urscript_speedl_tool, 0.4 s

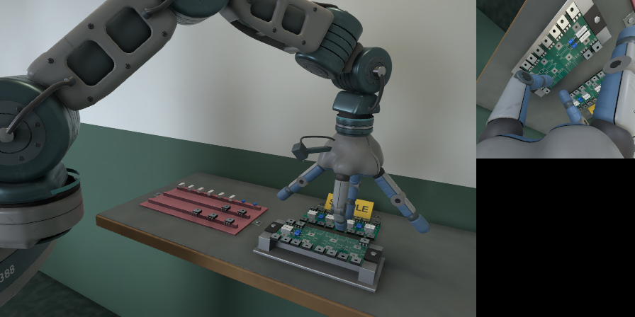R 203 260 556, 4 100 6, 51 -7 86, 24, tips 0 -22 157, 124 0 139, 0 22 157, -124 0 139. Base. Camera 341, 1 27 96, 100 -3 0

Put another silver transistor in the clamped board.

speedl(in_tool([0.225, -0.019, -0.005, 0.00, 0.00, 0.00]), a=5)
rq_move(215)
set_thumb([0.000, 0.000, 0.000])
set_index([0.000, 0.000, 0.000])
set_middle([0.000, 0.000, 0.000])
set_ring([0.000, 0.000, 0.000])
set_base([0.000, 0.000, 0.000])
